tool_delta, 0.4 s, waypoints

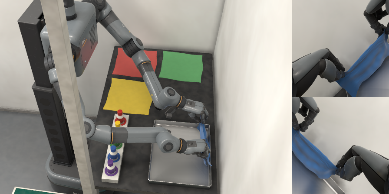R 295 1370 909, 47 88 -3, 88 -46 14, 0, tips 17 34 123, 24 49 124, 6 43 123, -14 43 56. L 309 1368 1104, 47 88 -3, -86 47 22, 0, tips 15 -36 124, 24 -50 125, 6 -50 124, -14 -42 56. Base. Camera 1492, 2 74 68, 100 -2 0

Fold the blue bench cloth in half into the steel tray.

R512440512502500500500t504525490i499485493m500491494r500500500 L509560512499501500501t506470487i499516493m500511493r500500501 B500500500
